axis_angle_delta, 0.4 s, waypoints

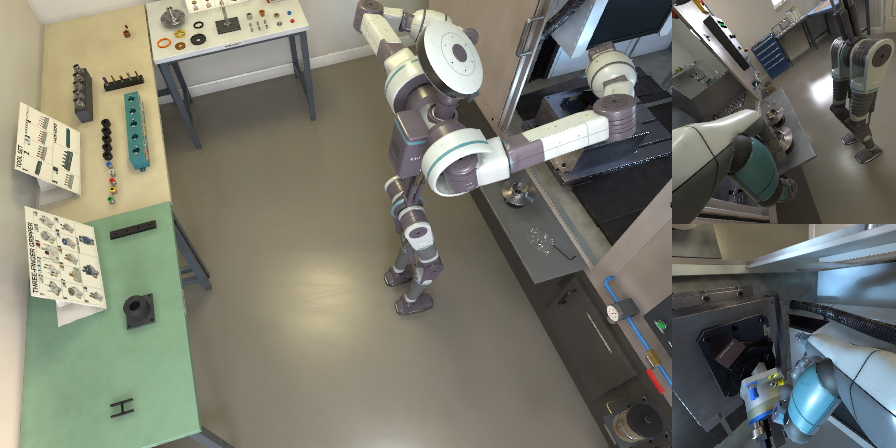R 849 149 369, 80 -22 -56, -9 88 -48, 82, tips 29 44 116, 38 180 116, 6 112 155. L 368 420 194, 1 1 -100, -6 100 0, 19, tips 22 -31 153, 22 -85 155, 9 -55 93. Base. Camera -615 -1071 1805, 11 52 -84, 96 -28 -5

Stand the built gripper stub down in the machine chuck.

right position: 0.7 -1.8 0.9; rotation: 0.94 0.33 -0.12 26.5; gripper: 8.3; thumb: 0.0 0.0 0.0; index: 0.0 0.0 0.0; middle: 0.0 0.0 0.0
left position: 0.0 -0.1 0.1; rotation: 0.99 -0.09 -0.06 0.1; gripper: 1.9; thumb: 0.0 0.0 0.0; index: 0.0 0.0 0.0; middle: 0.0 0.0 0.0
base: 0.0 0.0 0.0
